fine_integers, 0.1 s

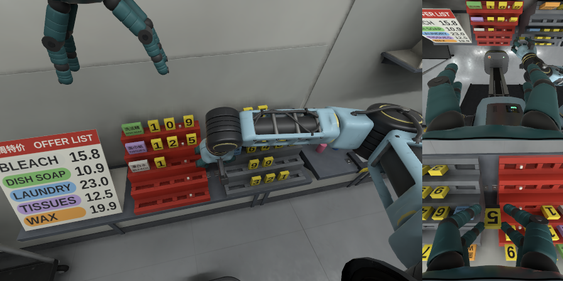R 449 -88 1000, 39 0 -92, 0 100 0, 35, tips 18 -26 131, 19 26 131, -19 22 132, -19 -22 132. L 419 68 1319, 0 0 -100, 0 -100 0, 112, tips 19 66 131, 19 -66 131, -19 -66 131, -19 66 131. Base. Head -11 49. Camera 131 -16 1451, 65 -13 -75, -20 -98 0
44946,-8827,99966,17,27436,-57,3514,1839,-2582,13127,1857,2553,13090,-1857,2163,13181,-1857,-2158,13225,41851,6819,131926,-31402,-27,1,11170,1857,6609,13105,1857,-6608,13104,-1857,-6608,13104,-1857,6613,13102,0,0,0,-2006,8489

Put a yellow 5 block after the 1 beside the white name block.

45788,-1553,100668,-22,27385,18,3543,1841,-2597,13131,1857,2572,13087,-1857,808,12782,-1857,-782,12826,41828,6855,131932,-31425,-27,6,11170,1857,6609,13105,1857,-6608,13104,-1857,-6608,13104,-1857,6613,13102,2,12,4,-2002,8468
